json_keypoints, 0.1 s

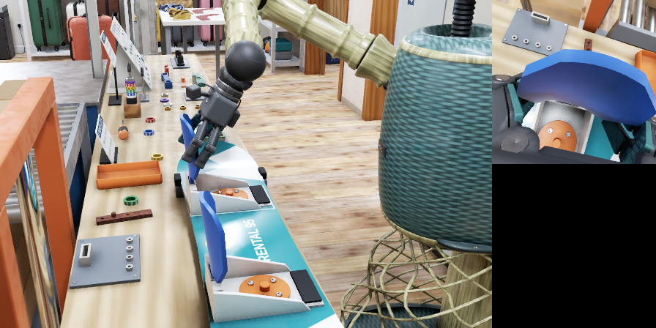R 663 127 170, 52 8 -85, 16 -99 0, 96. Base. Camera 570 1203 600, -2 -92 -39, -100 2 0
{"arm": {"points": [600.9, 117.3, 271.9, 654.0, 184.9, 169.9, 672.6, 70.0, 169.9]}, "base": [0.0, 0.0, 0.000]}

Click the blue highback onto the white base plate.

{"arm": {"points": [600.0, 117.2, 262.2, 653.9, 180.0, 160.3, 670.9, 74.6, 160.2]}, "base": [0.1, 0.0, 0.000]}
